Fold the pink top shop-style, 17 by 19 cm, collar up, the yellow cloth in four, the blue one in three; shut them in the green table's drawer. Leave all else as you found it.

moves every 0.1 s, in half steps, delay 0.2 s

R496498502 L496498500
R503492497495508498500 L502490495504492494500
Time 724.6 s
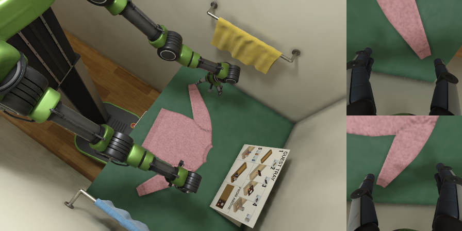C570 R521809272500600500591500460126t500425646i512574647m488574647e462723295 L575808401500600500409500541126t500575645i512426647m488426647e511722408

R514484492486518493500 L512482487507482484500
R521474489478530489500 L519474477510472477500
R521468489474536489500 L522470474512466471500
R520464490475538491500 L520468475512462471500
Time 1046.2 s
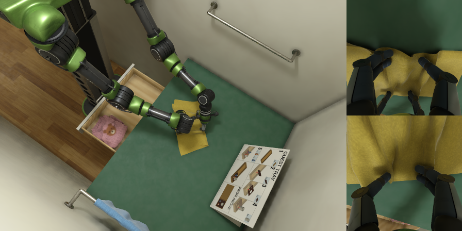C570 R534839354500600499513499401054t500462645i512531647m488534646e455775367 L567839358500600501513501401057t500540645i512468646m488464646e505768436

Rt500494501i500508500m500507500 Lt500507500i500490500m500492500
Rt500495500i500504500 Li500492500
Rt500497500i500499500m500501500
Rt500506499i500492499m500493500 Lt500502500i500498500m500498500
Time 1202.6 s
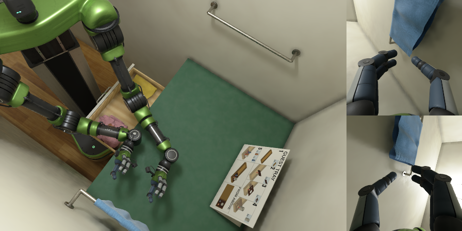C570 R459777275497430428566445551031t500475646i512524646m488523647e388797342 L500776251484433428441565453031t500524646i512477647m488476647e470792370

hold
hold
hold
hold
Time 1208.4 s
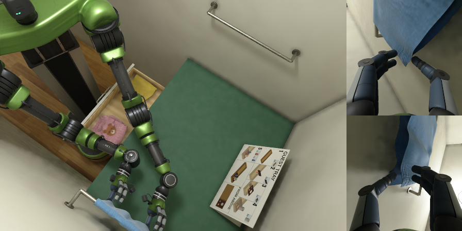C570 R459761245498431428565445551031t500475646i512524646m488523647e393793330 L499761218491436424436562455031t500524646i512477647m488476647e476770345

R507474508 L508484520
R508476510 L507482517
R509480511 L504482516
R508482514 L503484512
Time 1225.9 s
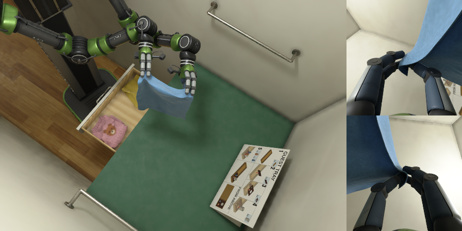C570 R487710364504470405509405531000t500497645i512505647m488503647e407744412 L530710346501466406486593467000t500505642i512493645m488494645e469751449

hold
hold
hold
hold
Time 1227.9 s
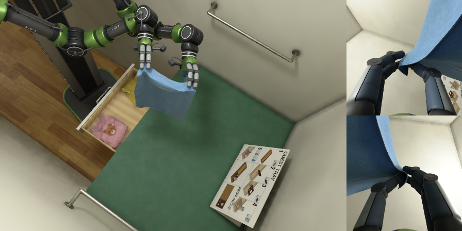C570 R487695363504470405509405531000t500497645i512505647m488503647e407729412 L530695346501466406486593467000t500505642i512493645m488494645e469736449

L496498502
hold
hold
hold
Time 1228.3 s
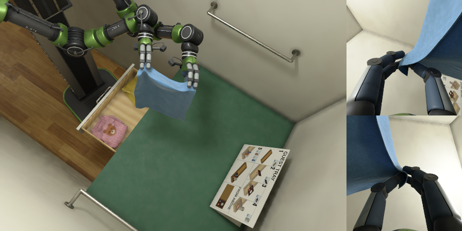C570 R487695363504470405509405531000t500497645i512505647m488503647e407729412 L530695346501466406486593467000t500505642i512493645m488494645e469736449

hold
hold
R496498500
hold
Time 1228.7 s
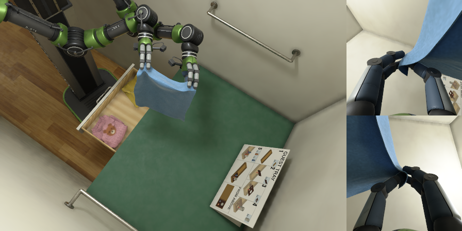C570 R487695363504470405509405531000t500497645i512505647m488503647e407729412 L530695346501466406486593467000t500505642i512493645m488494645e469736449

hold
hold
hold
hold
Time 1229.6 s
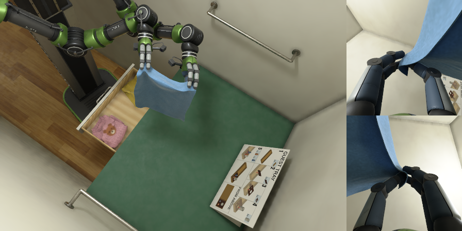C570 R487695363504470405509405531000t500497645i512505647m488503647e407729412 L530695346501466406486593467000t500505642i512493645m488494645e469736449

R485520506506498498500 L482518499506502498500
R481528508507498497500 L478524498507504497500
R478534509507498495500 L473530498509504494500
R474538511509498494500 L470536499510504494500
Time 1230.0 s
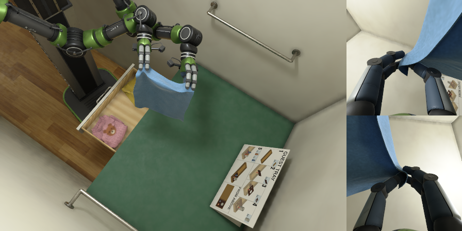C570 R485698364504472404508405529000t500497645i512505647m488503647e406730412 L528698345499468405486594469000t500505642i512493645m488494645e468737449

R470544512510498494500 L465542499510506494500
R467548515511496495500 L461546501513506495500
R466550516510498494500 L460546501513506495500
R465550514512498493500 L460546501513506495500
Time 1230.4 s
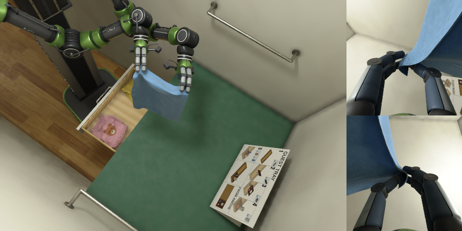C570 R482703366505476403505403525000t500497645i512505647m488503647e402733412 L524703345496473404488596474000t500505642i512493645m488494645e466738450

R462548513512498493500 L458546502514508492500
R462548513513496495500 L458546502514508492500
R461546516513496495500 L457544505514508492500
R461544516512496493500 L458544508513506495500
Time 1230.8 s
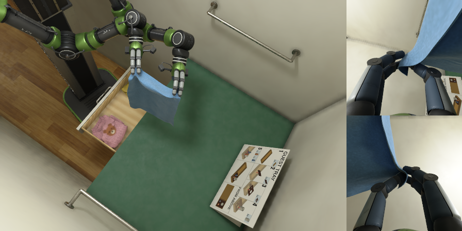C570 R477712368505482402501402518000t500497645i512505647m488503647e395737412 L518711345492480402490598481000t500505642i512493645m488494645e462741452

R461542516514498492500 L456540509514506492500
R458540515515498490500 L457540511516504491500
R456540514519498488500 L455538512518504491500
R456538514521498487500 L455538512518502491500
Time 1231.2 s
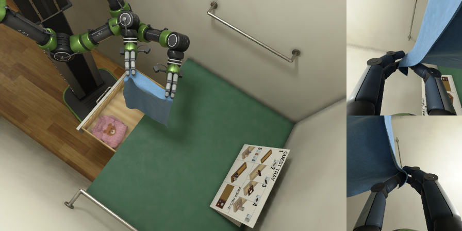C570 R471720371507489401497401511000t500497645i512505647m488503647e388741412 L512719346488488401494599489000t500505642i512493645m488494645e458743454

R454536514521498487500 L456538514517500489500
R454536514521498487500 L454536514519500488500
R452534515521498487500 L452534515519500488500
R451534513521498487500 L452534515519500488500
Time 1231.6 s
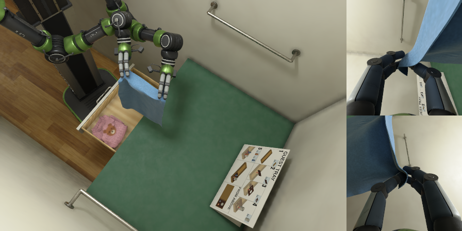C570 R464728373508500400490401499000t500497645i512505647m488503647e381744412 L504727349486500401500600500000t500505642i512493645m488494645e453745456

R451532513521498487500 L452534515519500488500
R451532513521498487500 L452532515519500488500
R452530515521498487500 L452532515519500488500
R450530516521498487500 L452532515519500488500
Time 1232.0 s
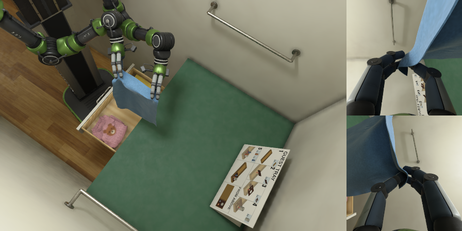C570 R457734376510511401483402487000t500497645i512505647m488503647e373747410 L497733351486512402507599511000t500505642i512493645m488494645e448747458

R451530518521500487500 L451532518519500488500
R451530518521502489500 L451530518519502488500
R451530518522504491500 L451530518520502490500
R451530518523506493500 L451528518520502490500
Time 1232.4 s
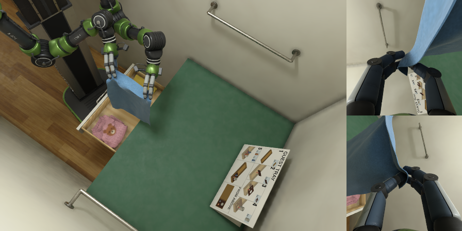C570 R449739378512522403476406475000t500497645i512505647m488503647e365750409 L489739354488523404514597522000t500505642i512493645m488494645e443748461

R454528519523506493500 L451530518520502490500
R454528519523506493500 L452528520521502489500
R452526520523506493500t500524485 L451528518521502487500
R451526518523506493500 L452526520519502488500
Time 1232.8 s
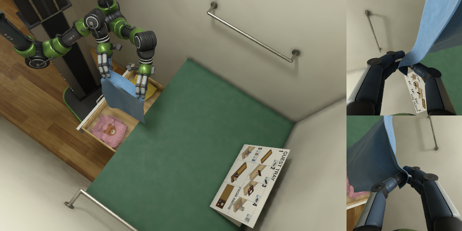C570 R442744381511533406472411466000t500497645i512506647m488503647e358751407 L482744357488533406519593531000t500505642i512493645m488494645e439749464

R453524517521506494500 L453526517518502491500
R457522516519506492500 L457522516516502491500
R463520515517504493500 L462520513516502491500
R467516514516504496500 L469516513514502492500
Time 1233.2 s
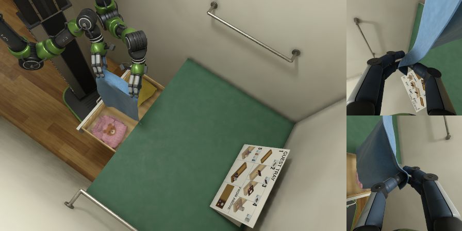C570 R434749384509545411466418454000t500497645i512505647m488503647e351751405 L474749360490545411526587542000t500505642i512493645m488494645e435750466

R474512511512504497500 L474512511510502494500
R478510509510502498500 L478510509509502494500
R483508507506502498500 L483506507
L487504505504500498500
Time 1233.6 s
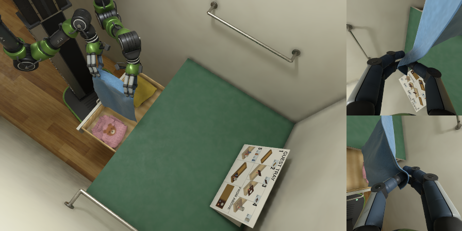C570 R429752386509552415463423449000t500497645i512505647m488503647e346751403 L469752362491552415530583548000t500505642i512493645m488494645e433751467

R493502503502500499500
R496500502502500499500
hold
hold
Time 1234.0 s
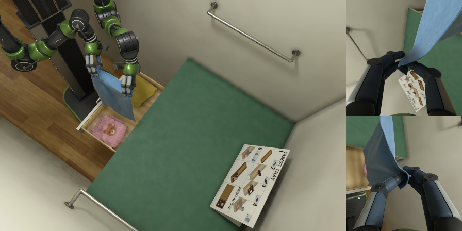C570 R427753387509554416462424447000t500497645i512505647m488503647e344751403 L467753363492554416531581549000t500505642i512493645m488494645e433751468

hold
hold
L499500503
R499498503 L500500504
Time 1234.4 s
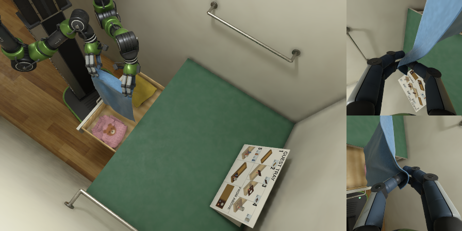C570 R427753387509554417462424447000t500497645i512505647m488503647e344751403 L467753363492554416531581549000t500505642i512493645m488494645e433751468

hold
L499498503
R499500503
hold
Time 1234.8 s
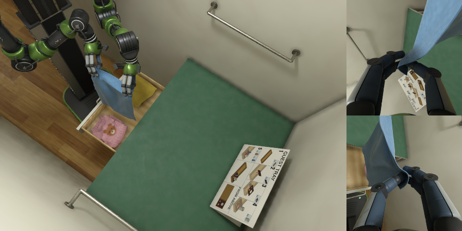C570 R427753387509554417462424447000t500497645i512505647m488503647e344751403 L467753363492554416531581549000t500505642i512493645m488494645e433751468

hold
hold
hold
hold
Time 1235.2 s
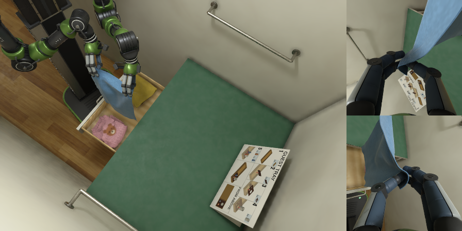C570 R427753387509554417462424447000t500497645i512505647m488503647e344751403 L467753363492554416531581549000t500505642i512493645m488494645e433751468

hold
hold
hold
hold
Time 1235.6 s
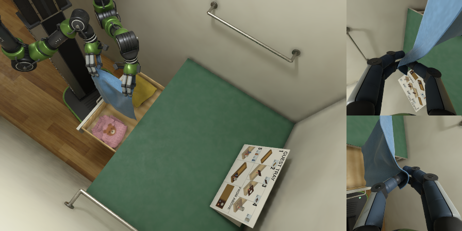C570 R427753387509554417462424447000t500497645i512505647m488503647e344751403 L467753363492554416531581549000t500505642i512493645m488494645e433751468

hold
hold
hold
hold
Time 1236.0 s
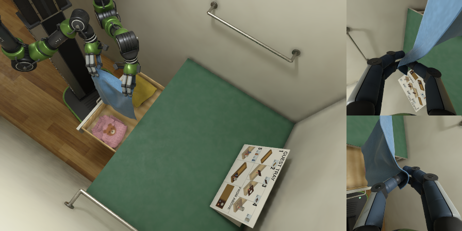C570 R427753387509554417462424447000t500497645i512505647m488503647e344751403 L467753363492554416531581549000t500505642i512493645m488494645e433751468

hold
hold
hold
hold
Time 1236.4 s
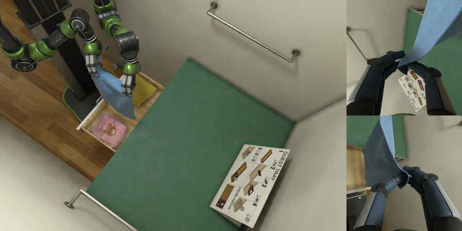C570 R427753387509554417462424447000t500497645i512505647m488503647e344751403 L467753363492554416531581549000t500505642i512493645m488494645e433751468

R496500502 L498500501
R496502500 L497502499
R495506498501502502500 L497506497502500499500
R497510497502504504500 L494510496
R495514493502504506500 L493514492504500498500
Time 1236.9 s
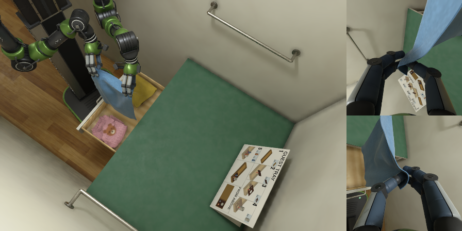C570 R427753387509554417462424447000t500497645i512505647m488503647e344751403 L467753363492554416531581549000t500505642i512493645m488494645e433751468

R493518492504504505500 L490518491
R492522490505506507500 L488522487503502497500
R489526489505506507500 L487526484505502496500
R490528485506508509500 L486530482506502498500
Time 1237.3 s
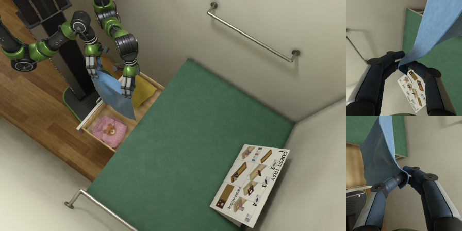C570 R427756386506556417463424447000t500497645i512505647m488503647e344751403 L467756362492555417531580551000t500505642i512493645m488494645e433751468

R489530483506508509500 L486530482506500498500
R489530483506508509500 L486530482506500498500
R489530483506506509500 L485530480506500498500
R488530481505506507500 L486530477506502498500
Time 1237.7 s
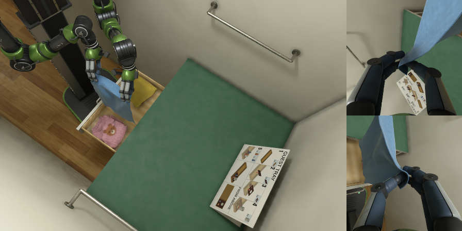C570 R425760384500558419464424446000t500497645i512505647m488503647e343751403 L465761359492558419533578553000t500505642i512493645m488494645e432750467

R486530477505504502500 L486530476506502498500
R486530476504502500500 L485528474505502496500
R484530472506502500500 L484528472505500496500
R484530472 L484528472506500498500
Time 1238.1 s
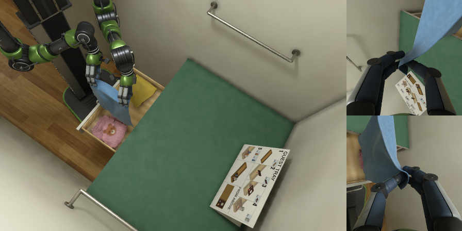C570 R423766380495561421465424445000t500497645i512505647m488503647e342751403 L463766355492560421534576555000t500505642i512493645m488494645e433750465

R485530474506502500500 L486528476506500498500
R489530479506502500500 L488528481506502498500
R491528484 L493530488506502498500
R498528494504502498500 L498528496
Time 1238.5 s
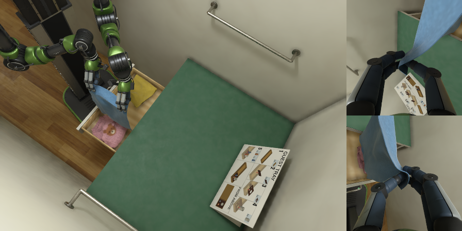C570 R421770376494563422464426443000t500497645i512505647m488503647e337751403 L461770351493563422535574557000t500505642i512493645m488494645e433750461

R502528506 L503528507504500498500
R509528518504500498500 L509528518
R512528525 L515528526503500497500
R517526530503500497500 L517526530
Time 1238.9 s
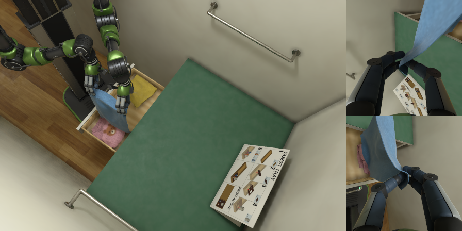C570 R420775374493565424463428441000t500497645i512505647m488503647e335751403 L460775348493565424537572559000t500505642i512493645m488494645e433749460

R517524532 L517524532
R518522534 L517520532502500499500
R519520531502500499500 L517518532
R519516531 L517516532502500499500
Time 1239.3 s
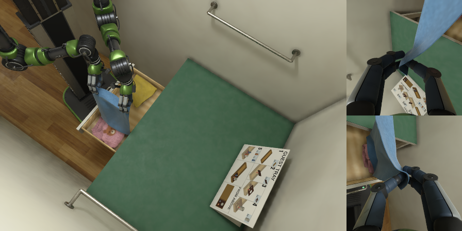C570 R423780378494566425463429440000t500497645i512505647m488503647e336751403 L463781353494566425538571560000t500505642i512493645m488494645e432750464

R517516532502500499500 L519516531
R517512530 L517514530
R516510528502498499500 L515510526502500499500
R512506523 L511506521
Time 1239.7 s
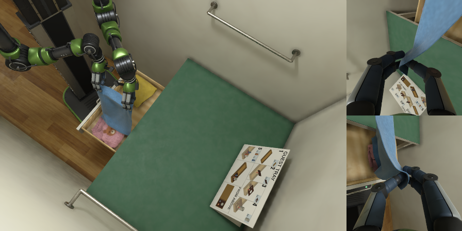C570 R426784383494567426462430440000t500497645i512505647m488503647e340751403 L466784358494567426538570560000t500505642i512493645m488494645e432751467

R510506520502500499500 L509504518
R505504513 L508502514
R504502509 L505502511
hold
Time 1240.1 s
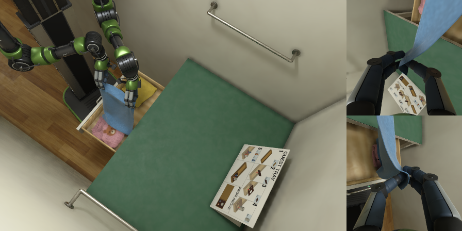C570 R429785387494567426463430439000t500497645i512505647m488503647e342751403 L468785361494567426538570561000t500505642i512493645m488494645e431751470

hold
R499498503
L498498501
hold
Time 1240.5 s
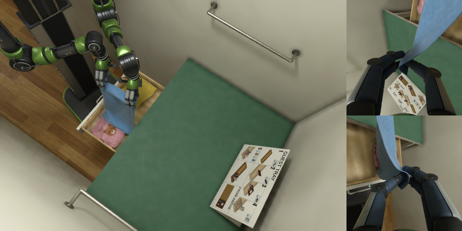C570 R430786388494568427462430439000t500497645i512505647m488503647e343751403 L469786363494567426538570561000t500505642i512493645m488494645e431751471

hold
hold
hold
hold
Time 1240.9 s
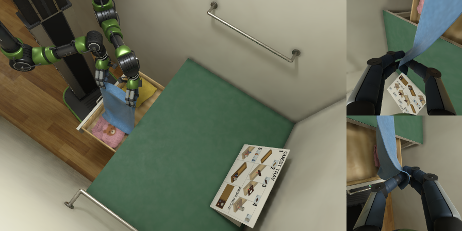C570 R430785388494568427462430439000t500497645i512505647m488503647e343751403 L469786363494568426538570561000t500505642i512493645m488494645e431751471

hold
hold
hold
hold
hold
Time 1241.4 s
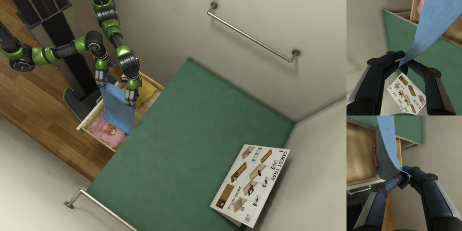C570 R430785388494568427462430439000t500497645i512505647m488503647e343751403 L469786363494568426538570561000t500505642i512493645m488494645e431751471

hold
R498494501 L499494503
R499488503 L499488503
R501478502 L501478502
R501470502 L501470502
R501468502 L503466501
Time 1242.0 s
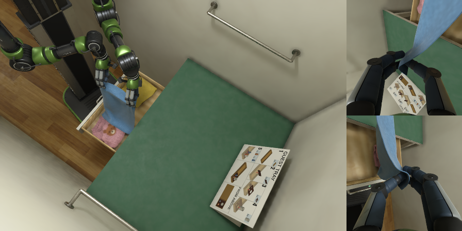C570 R430785388494568427462430439000t500497645i512505647m488503647e343751403 L469785363494568426538570561000t500505642i512493645m488494645e431751471

R501468502498500501500 L501466502498500501500
R501472502 L501472502
R501476502 L499476503
R499482503498500501500 L498482501
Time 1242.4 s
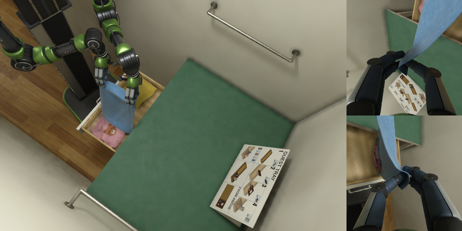C570 R430780388494568426462430439000t500497645i512505647m488503647e344751403 L470780363494567426538570561000t500505642i512493645m488494645e431751470

R498486501 L498486501
L497492499498500501500
R497498497 L497496497
R493504492 L494502491
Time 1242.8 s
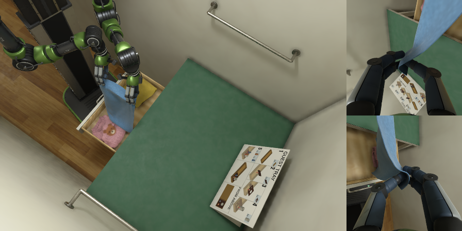C570 R430777388494567426462430440000t500497645i512505647m488503647e346751403 L470777363494567426538570560000t500505642i512493645m488494645e432751469

R489508489 L491508489
R489510489 L489510489
R492508490 L490508491
L493504494
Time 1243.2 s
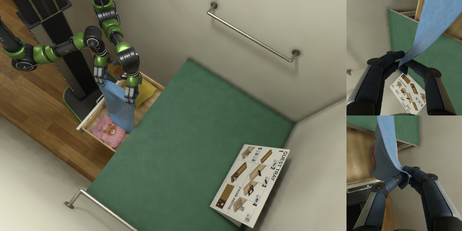C570 R430777387494567426462429440000t500497645i512505647m488503647e345751403 L469777362494566425537571560000t500505642i512493645m488494645e432751469

hold
hold
R498500501
hold
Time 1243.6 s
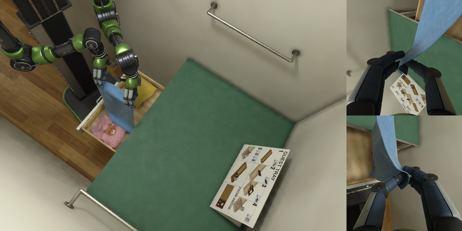C570 R429778386494567426462430440000t500497645i512505647m488503647e344751403 L468778360494566425537571560000t500505642i512493645m488494645e432751468

hold
hold
hold
hold
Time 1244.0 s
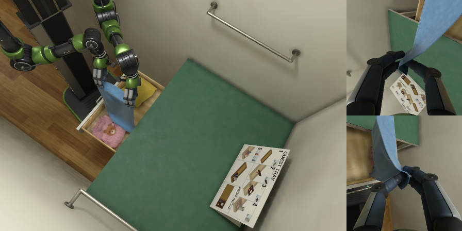C570 R429778386494567426462430440000t500497645i512505647m488503647e343751403 L468778360494566425537571560000t500505642i512493645m488494645e432751468

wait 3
R499500503 L499500503
R500502504 L500502504
R503506507 L503506507
R505510511 L506508510
R509514516502500499500 L509512516502500499500
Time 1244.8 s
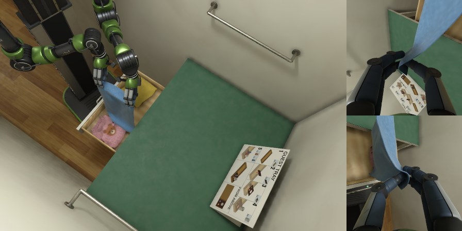C570 R429779386494567426462430440000t500497645i512505647m488503647e344751403 L468779361494566425537571560000t500505642i512493645m488494645e432751468

R510518520 L510516520
R514522523503498497500 L514522523
R515524526 L515526526501500497500
R515526526503498497500 L516528528
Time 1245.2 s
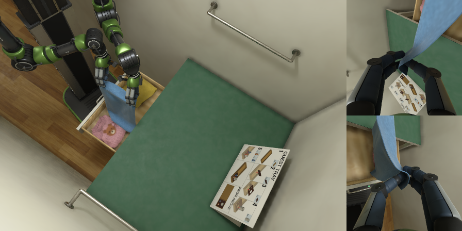C570 R431781388494567426462430439000t500497645i512505647m488503647e345751403 L470781363494567426537570560000t500505642i512493645m488494645e431751470

R515526526505500496500 L516528528502500499500
R515528526506500493500 L515528526
R515528526506498493500 L515528526
R514530524506498493500 L515528526502500499500
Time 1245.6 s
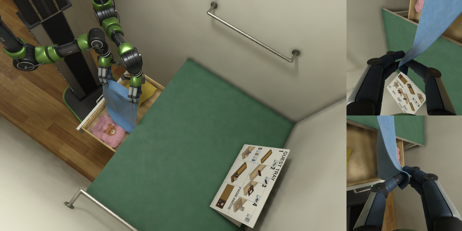C570 R433786392496569427461432438000t500497645i512505647m488503647e346751403 L473786367494567426538570561000t500505642i512493645m488494645e430751473

R512528525506498493500 L515528526
R512528525506498493500 L515530526503502501500
R513528527504498494500 L515530526
R513528527504498494500 L515530526
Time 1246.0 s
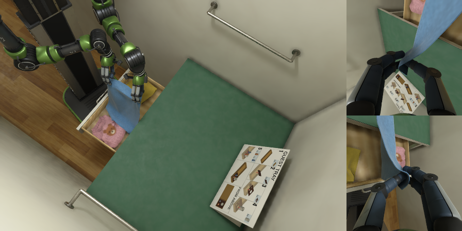C570 R436791396499571430459435435000t500497645i512505647m488503647e347751404 L476791371494568427538569561000t500505642i512493645m488494645e429751475

R515528526504498494500 L516528528502500499500
R515528526506498493500 L516528528
R514528529506498493500 L516528528504500498500
R513528527506498493500 L515528526
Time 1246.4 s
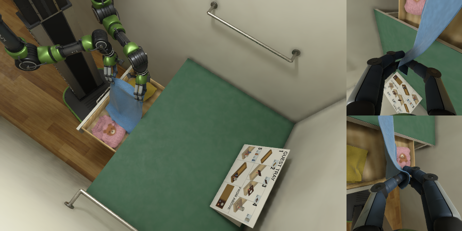C570 R439795401502573431458438434000t500497645i512505647m488503647e348751404 L479796376493569428538569562000t500505642i512493645m488494645e429751477

R512530525506498493500 L512530525504502500500
R511532521504498494500 L511534521
R509536516504498494500 L509536516504502498500
R505538511 L504538509506500498500
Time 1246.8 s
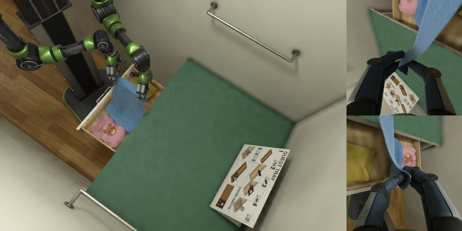C570 R441800405505574433457441432000t500497645i512505647m488503647e349751404 L481800379493570429538568563000t500505642i512493645m488494645e428751478

R500538504504500498500 L499538503505500496500
R494538496 L493536494505500496500
R490536487 L488534487505500496500
R486534482501502502500 L484532483505498496500
